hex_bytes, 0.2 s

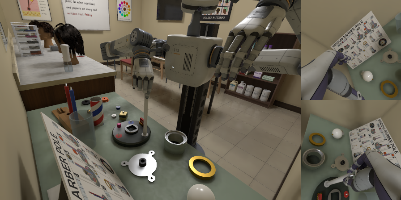R -3 248 561, 0 100 0, 16 0 -99, 4, tips 17 32 125, 16 56 126, 7 45 70, -10 42 61, -22 40 56. L 206 87 367, 0 100 0, 80 0 60, 96, tips 15 12 123, 21 -106 124, 4 -106 125, -13 -107 122, -28 -104 102. Base. Camera 470, 2 44 90, 100 -5 0

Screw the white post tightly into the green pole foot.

800800800800800800FFF7DE7848217EE87982D800800800800800800800800800800800800800800800000800800800800800800800800800800800800800800800800800800
